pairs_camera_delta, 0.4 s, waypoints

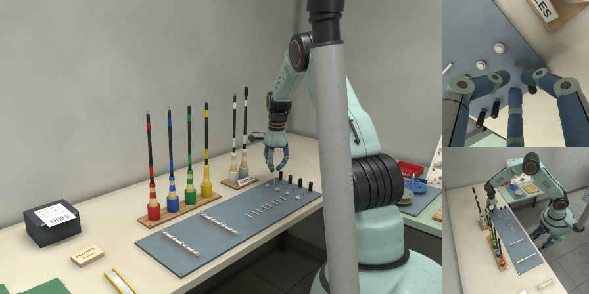R 199 76 1398, -1 94 33, 45 -29 84, 15, tips 0 -16 146, 13 8 147, -14 8 146. Base. Camera 603, 1 -94 -33

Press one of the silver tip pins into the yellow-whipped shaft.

position x=+4 y=+12 z=+8 rotation rx=-0.1 ry=+1.1 rz=-0.1 grip=+1 thumb thumb_x=+0 thumb_y=+0 thumb_z=+0 index index_x=+1 index_y=+0 index_z=+0 middle middle_x=+0 middle_y=+0 middle_z=+0 | base forward=+0 left=+0 turn_left=+0.0
